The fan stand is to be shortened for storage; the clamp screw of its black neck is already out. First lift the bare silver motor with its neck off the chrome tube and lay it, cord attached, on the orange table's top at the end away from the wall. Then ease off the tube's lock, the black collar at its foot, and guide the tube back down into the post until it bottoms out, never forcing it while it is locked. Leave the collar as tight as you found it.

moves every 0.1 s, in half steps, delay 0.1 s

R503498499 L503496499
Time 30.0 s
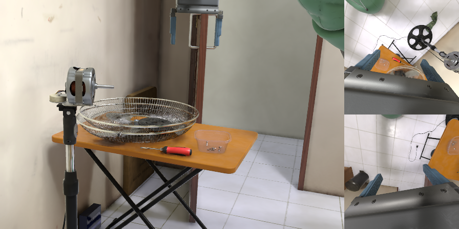C515 R656522609500600500400500492110e780486593 L516525532500600500400500492110e507445408

R501496498 L503498497
R502490496e494498504 Le490496513
R502484496e497490503 L501498498
R503480499e495484502 Le488486517
R503474499e494480504 Le488482517
R503468499e494474504 Le486476518
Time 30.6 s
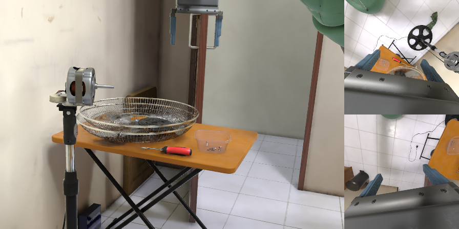C515 R656520609500600500400500492110e780483593 L516525532500600500400500492110e506443409

R502464496e494470504 Le482474521
R502460496e494466504 Le482472521
R503458499e494464504 Le481470522
R503458499e494464504 Le481470522
R503456497e494464504 Le481470524
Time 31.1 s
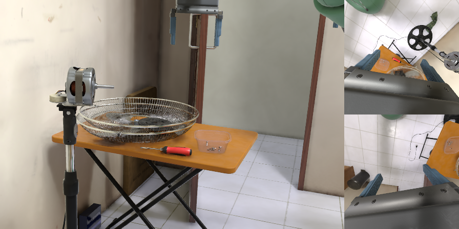C515 R656510609500600500400500492110e780474593 L516525532500600500400500492110e504434411

R503456497e494464504 Le481470524
R503458499e494462504 Le481470524
R501460498e494464504 Le482474525
R502464496e494470504 Le483478523
R502468496e494474504 Le484482521
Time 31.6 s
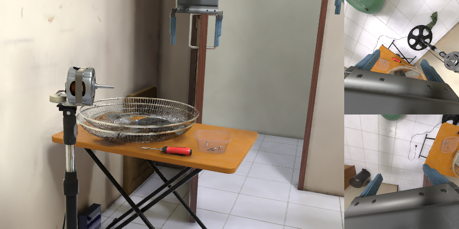C515 R656499609500600500400500492110e780462593 L516525532500600500400500492110e501425415

R503472499e494478504 Le485486520
R503478499e494484504 L503494497e486490518
R503482497e494490504 Le486494516
hold
hold
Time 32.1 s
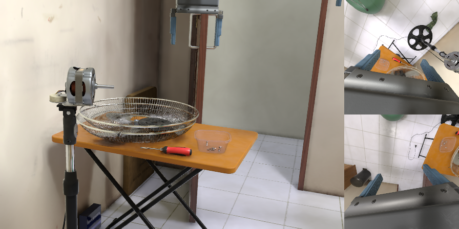C515 R656492609500600500400500492110e780456593 L516525532500600500400500492110e499420417

hold
hold
L492498499
L477498498
L455500502497500501500
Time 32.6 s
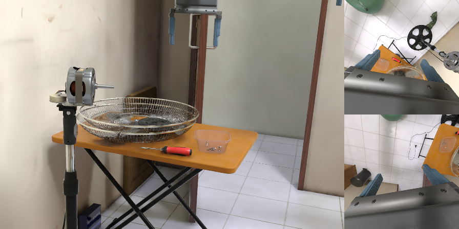C515 R656492609500600500400500492110e780456593 L514525532500600500400500492110e499420417

L435504504496500500500
L416506507494502499500
L401508507494502499496
L396508507494502499500
L396506507495502502495
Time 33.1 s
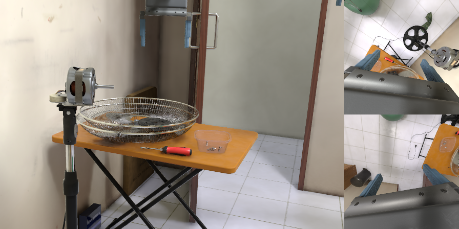C515 R656492609500600500400500492110e780456593 L492528534501600495400500493106e496423419

L396506507495502502500
L395506506493500501500
L396508507493500501500
L394508508493502501500
L396508507493502501497
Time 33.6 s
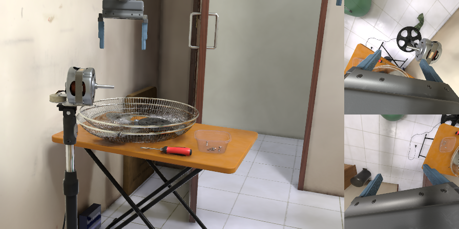C515 R656492609500600500400500492110e780456593 L463531537501599488400500494105e490430426

L399508506495502502500
L412506505496502500500e474540545
R503496497 L426502505496500500500
L451498502497500503500
L471498501
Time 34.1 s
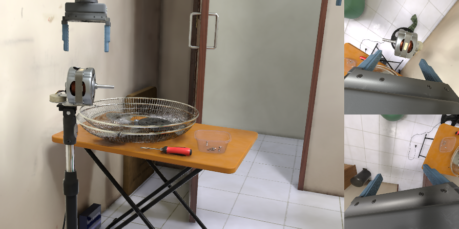C515 R656492609500600500400500492110e781456593 L438534539502599483400501495102e484439436

L489496500
hold
hold
L501496498
L501498498
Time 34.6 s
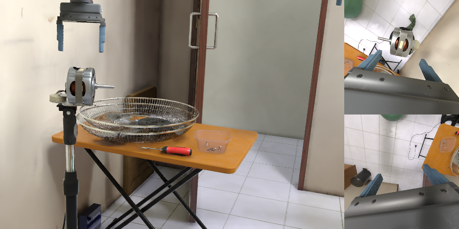C515 R656492609500600500400500492110e781456593 L435534539500599483400500496102e483440437

L503504497
L505514493
L507530488
L507544484
L508548482
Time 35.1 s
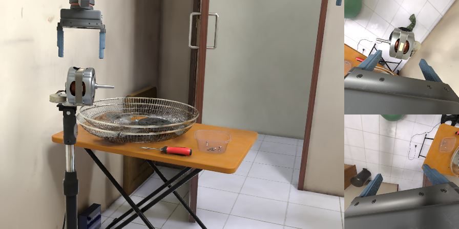C515 R656492609500600500400500492110e781456593 L436539538500599483400500496102e483441437

L509548484
L507538490
L504530491
L501520494500500500500
L502514495
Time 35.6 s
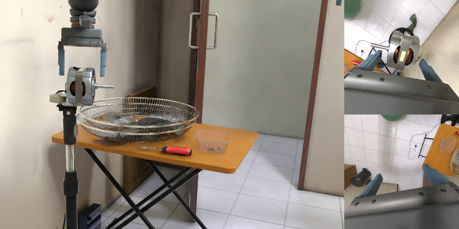C515 R656492609500600500400500492110e781456593 L437551535500599483400500496102e482443437

L502506495
hold
hold
L503494499500500500460
L503496499500500500460
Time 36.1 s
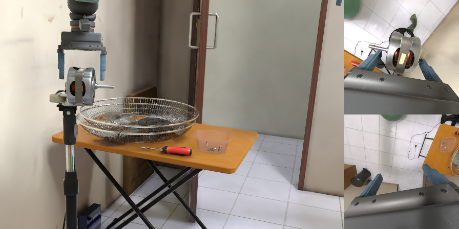C515 R656492609500600500400500492110e781456593 L437553534501598483400500496102e482444438

L501496498500500500460
L501496498500500500460
L503496499500500500460
L501496498500500500460
L501496498500500500460
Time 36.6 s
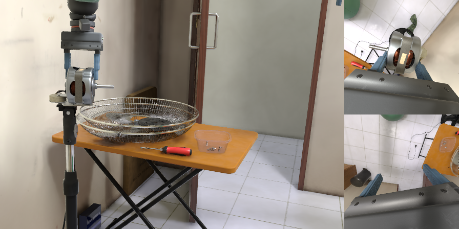C515 R656492609500600500400500492110e781456593 L437553535501598482400500496066e482444438

L501496498500500500460
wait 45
L503486499
L503474499
L503450499
L503428497
L503418497
L505422498
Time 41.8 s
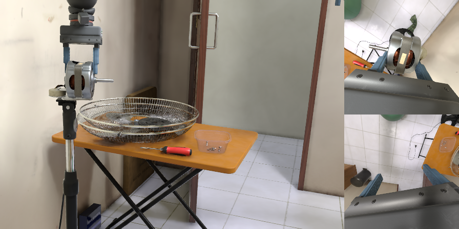C515 R656492609500600500400500492110e781456592 L437549535501598482400501496066e483442436

L503426499
L500434500
L500446500
L501458498e498498510
L503472499e496500514
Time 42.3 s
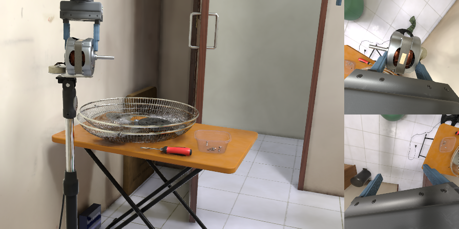C515 R656492609500600500400500492110e781456593 L437532535501598482400500496066e486437433

hold
hold
L503484499
hold
hold
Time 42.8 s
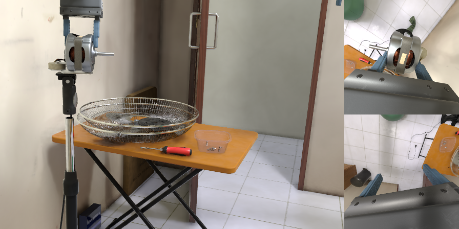C515 R656492609500600500400500492110e781456593 L437530535501598483400500496066e486435433

hold
L513486499
L525490502
L546492509
L566496514
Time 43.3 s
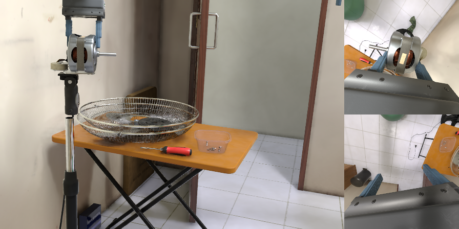C515 R656492609500600500400500492110e781456592 L439531535501598483400500496066e487435433

L586500518
L599500519
L604502522
L602504521
L603504519500500500500
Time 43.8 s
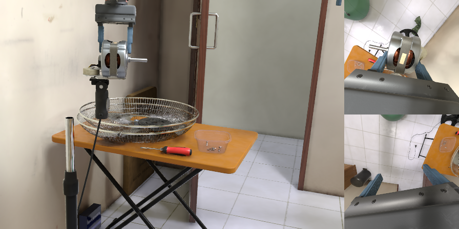C515 R656492609500600500400500492110e781456593 L460534540501598483400500496066e487434433

L604504517
L606504516e486516531
L604504511500498500500e486518531
L610504509
L609504506501500498500
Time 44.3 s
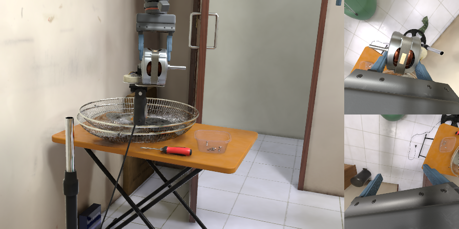C515 R656492609500600500400500492110e781456593 L488539545500599483400500495066e486435437

L606504503503500499500
L605504500
L606504498502500501500
L606504497503500499500
L606502497
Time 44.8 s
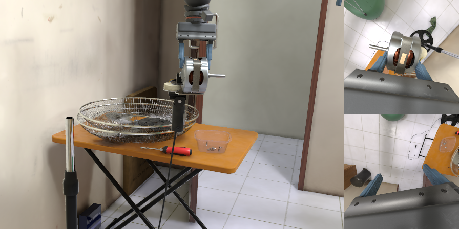C515 R656492609500600500400500492110e781456593 L520544547500599486400499494066e482442443

L606504497503498499500
L598504501
L590502504503500499500
L575498509
L557494510503500499500
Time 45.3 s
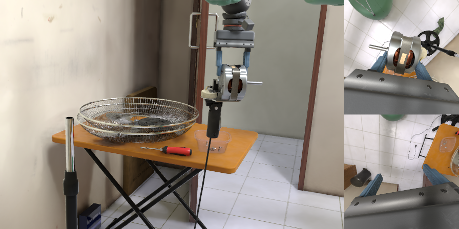C515 R656492609500600500400500492110e780456593 L547548547500599489400500493066e475464454

L544492510
L542492510
L545494511503500499500e511650551
L551494518e518638563
L556492527504500500500
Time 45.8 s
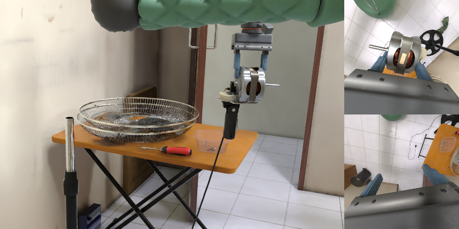C515 R656492609500600500400500492110e780456593 L560550550500600491400500493066e474502465

L562492534
L565492542503500497500
L574494555505500498500
L576496566506500501500
L573498578506500501500
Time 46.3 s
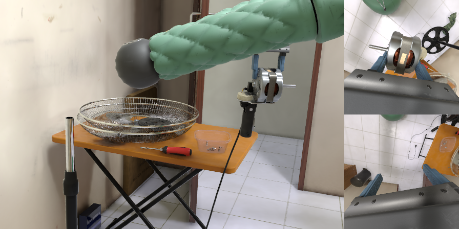C515 R656492609500600500400500492110e780456593 L576552561500600495400500492066e485535489

L563498586505498498500e546528603
L552500591505498498500e526476595
L543502595506500501500e516450592
L540502598506500501500e517442590
L536500597504498500500e518440584
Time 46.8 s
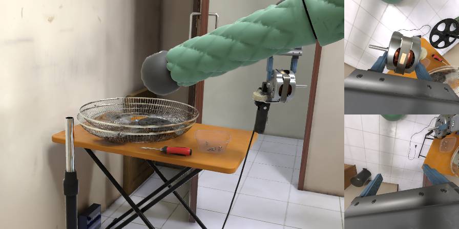C515 R656492609500600500400500492110e780455593 L593556586500600500400500491066e496540516

L535500599506498501500e521438581
L534500598505500502500e535464579
L531500599505500502500e548490576
L528502600506500501500
L516502603507500499500
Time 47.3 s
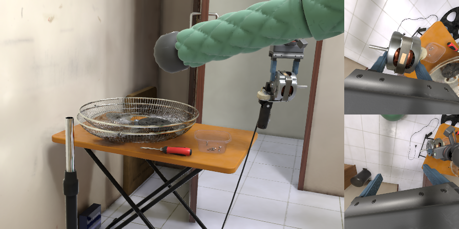C515 R656492609500600500400500492110e780455593 L602560613499600504401500490066e504530537

L503502606506498501500
L486502605508498501500
L474502598508500501500
L456502594508500501500
L445500591510500502500e516488522
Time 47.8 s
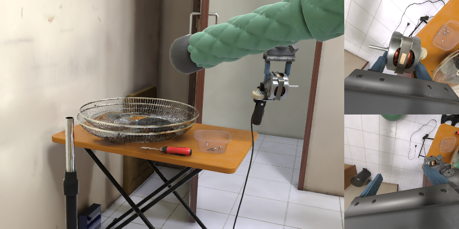C515 R656492609500600500400500492110e780455593 L602566642499600509401500489066e514532549

L433498584510500502500e510486517
L427496582510500502500e509488515
L423500580511498505500
L423498580511498505500e520500520
L421498581511500505500e525506522
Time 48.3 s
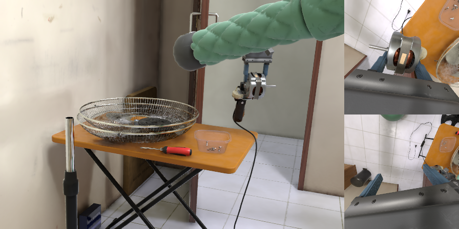C515 R656492609500600500400500492110e780455593 L586570665500599513401502489066e517529552

L425496576513500506500
L438494562
L450490548508498506500
L467486531
L479486517507500503500
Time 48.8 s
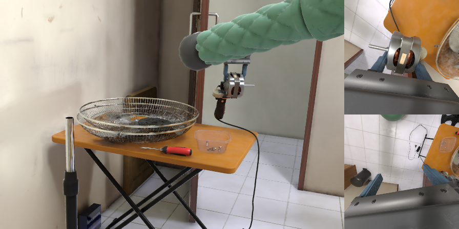C515 R656492609500600500400500492110e780455593 L568574684500599517401501489066e521529557

hold
L496486500
hold
hold
hold
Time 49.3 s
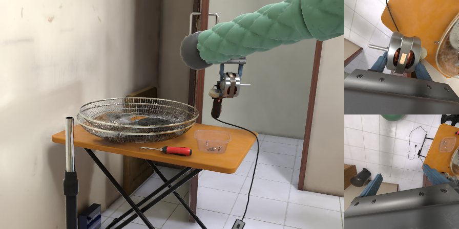C515 R656492609500600500400500492110e780455593 L565574687500598518401502489066e522529557

hold
hold
hold
hold
hold
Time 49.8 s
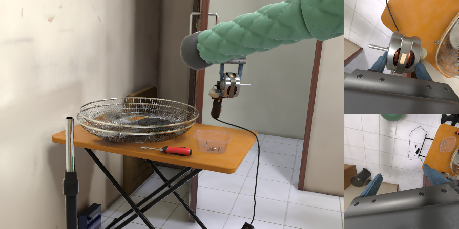C515 R656492609500600500400500492110e780455593 L566574687500598518401502489066e522529557

hold
hold
hold
hold
hold
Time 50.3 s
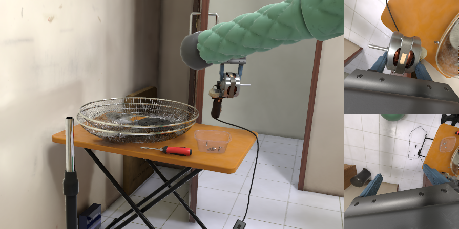C515 R656492609500600500400500492110e780455593 L565574687500598518401502489066e522529557

hold
hold
hold
hold
hold
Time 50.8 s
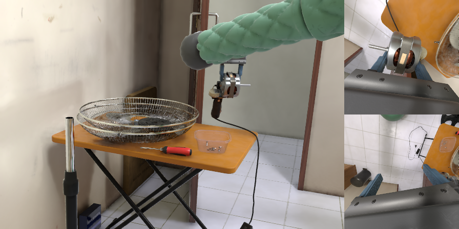C515 R656492609500600500400500492110e780455593 L565574687500598518401502489066e522529557

hold
hold
hold
hold
hold
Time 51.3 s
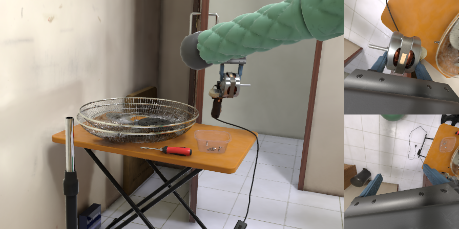C515 R656492609500600500400500492110e780455593 L565574687500598518401502489066e522529557

hold
L501492494
L501502487
L502516477500500504500
L503522473
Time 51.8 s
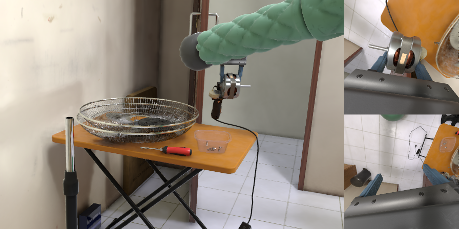C515 R656492609500600500400500492110e780455593 L566576686499598519401501489066e521530556

L504518480499500502500
L504508491
L503496497
hold
hold
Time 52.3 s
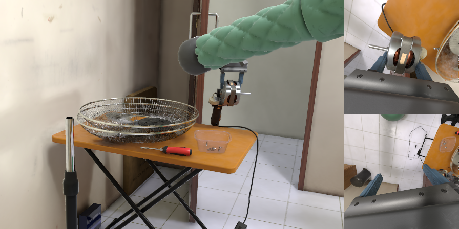C515 R656492609500600500400500492110e780455593 L566582682498598518401500489066e520533554

hold
hold
hold
L502492496
hold
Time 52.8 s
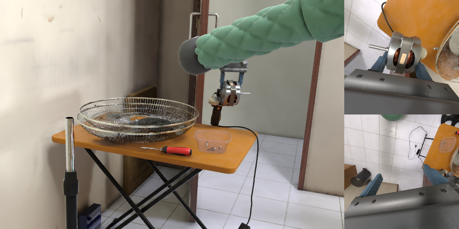C515 R656492609500600500400500492110e780455593 L566582682497598518401499489066e520533554

hold
hold
hold
hold
hold
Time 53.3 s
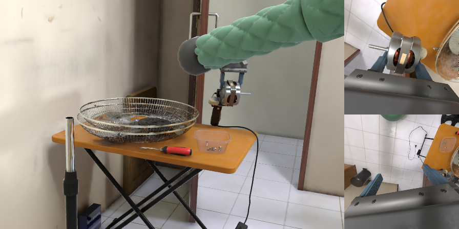C515 R656492609500600500400500492110e780455593 L566582682497598518401499489066e520533554

hold
L503492493503500497500
L502494486507500499500
L500496474515500500500e480508476
L499498462522500501500
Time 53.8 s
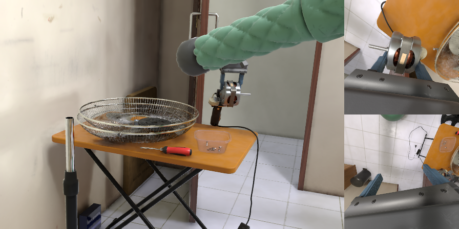C515 R656492609500600500400500492110e780455593 L566583681497598521401499489066e519534552

L502502455525500502500
L504506451529500504500
L506510450529500504500
L506512452529500504500
L508516453531500505500
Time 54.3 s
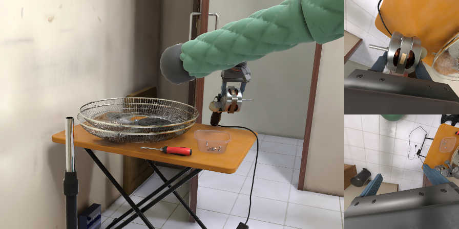C515 R656492609500600500400500492110e780455593 L566588670495590543401500489066e507538535

L506524450529500504500
L506532446521500503500
L506540446514500502500e487520459
L507550449
L505556454
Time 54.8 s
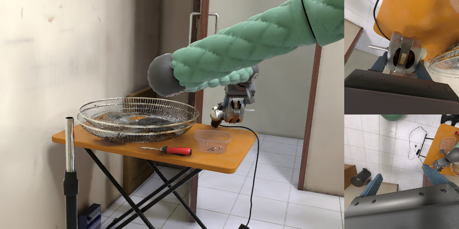C515 R656492609500600500400500492110e780455593 L568597657493576565401500489066e499544518

L507554464
L503540477
L503540477492500499500
L501540478486504496500
L502518490495512498500
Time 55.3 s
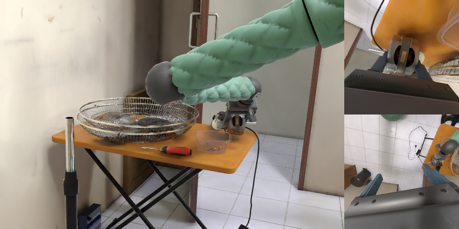C515 R656492609500600500400500492110e780456593 L569611649492575566401499490067e499549512

L501504492501524498500
L501502494503530499500e485474495
L498502495504532500500
L499504497504534500500
L496504498505534498500
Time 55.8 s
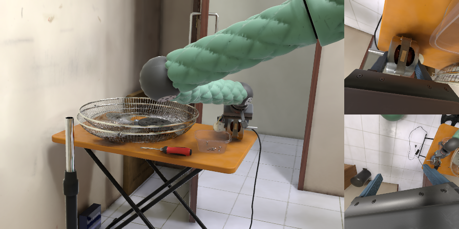C515 R656492608500600500400500492110e780456593 L569614648509573568401500513066e495544508

L499504497503534499500
L499502497499536502500
L499502497497534503500
L499502497497534503500
L499500497497530503500
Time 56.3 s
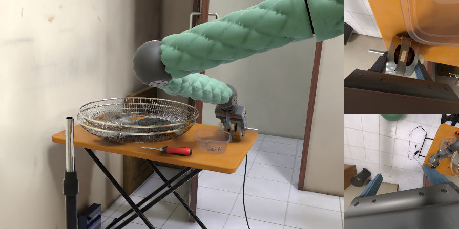C515 R656492609500600500400500492110e780456593 L568614648533570564411500546066e490534509

L499500497497524503500
L499500497498516504500e507490525
L500500496498510504500
L502498496496506505500
hold
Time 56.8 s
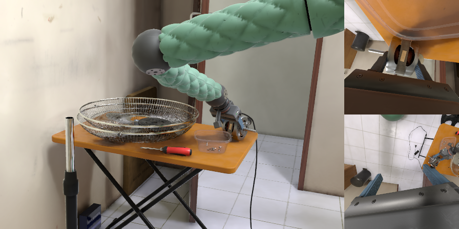C515 R656492609500600500400500492110e780456593 L568614648545569556422500563066e490528513

hold
hold
hold
hold
hold
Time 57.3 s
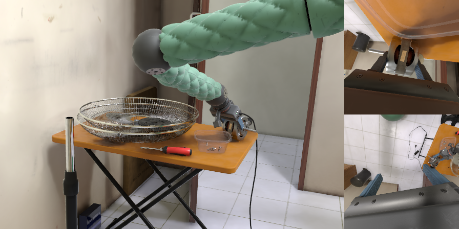C515 R656492609500600500400500492110e780456593 L568614649546570555423500564066e490528513

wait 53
L501500494497500501530
hold
hold
L503496499
hold
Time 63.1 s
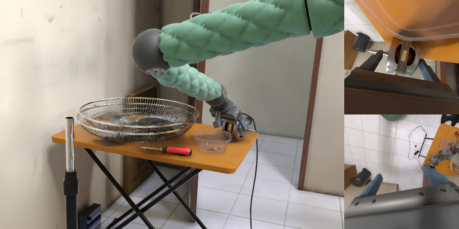C515 R656492609500600500400500492110e780456593 L567615648545570555423501563096e489528513

hold
hold
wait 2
L503494497
L504492495
hold
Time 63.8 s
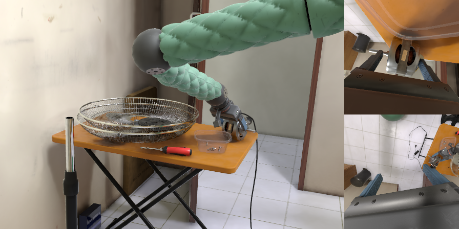C515 R656492609500600500400500492110e780456593 L568615648545571554423501564096e490528513

hold
hold
L498490495
L492480488
L485462478
L479444469
